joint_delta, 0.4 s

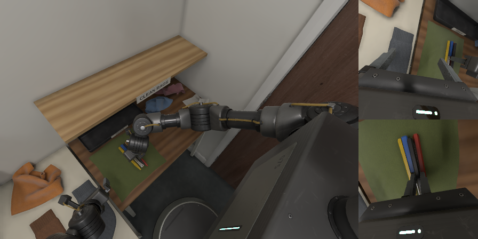R joints 50 -2 -70 59 -68 -54 129, 539 4 40, 24 0 -97, 0 -100 0, 12. L joints 23 46 -49 116 -40 -53 107, 493 233 119, 58 -21 -79, 0 -97 26, 110. Torso joints 865. Camera 224 172 868, 30 -49 -82, -73 -67 13

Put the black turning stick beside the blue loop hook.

R497499495492518504488488
